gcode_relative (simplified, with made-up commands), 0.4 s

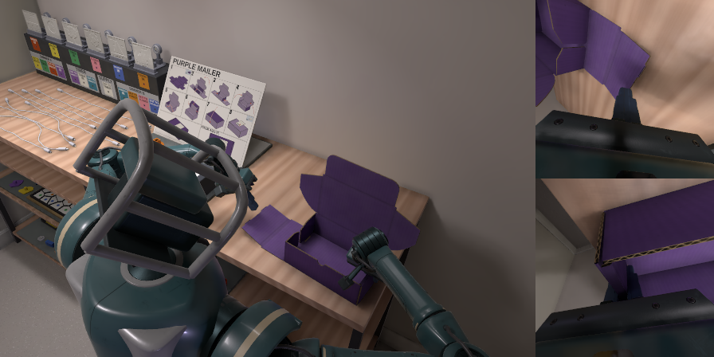R 490 -232 895, 43 0 -90, 0 100 0, 9. L 474 155 923, 26 -46 -85, -17 84 -51, 0. Base. Camera -213 -426 1726, 62 48 -61, 62 -78 2

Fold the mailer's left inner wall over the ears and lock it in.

T1 G91 G1 X0.0 Y0.0 Z0.0 A0.0 B0.0 C0.0 S0.1
T2 G91 G1 X2.2 Y14.5 Z-9.8 A-3.9 B0.9 C1.1 S0.3
